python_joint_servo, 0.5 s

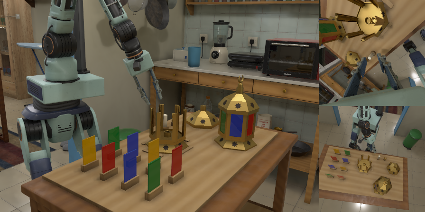R joints -14 13 11 135 45 25 5, 350 243 173, 7 40 -91, -35 -85 -40, 41. Torso joints 387. Camera 1311 -483 480, -75 60 -28, 62 79 2
arm.servo_j([-0.236, 0.221, 0.187, 2.362, 0.786, 0.438, 0.090])
arm.gripper.move(0.041)
torso.move(0.387)

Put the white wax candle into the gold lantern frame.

arm.servo_j([-0.377, 0.271, 0.176, 2.328, 0.523, 0.353, 0.077])
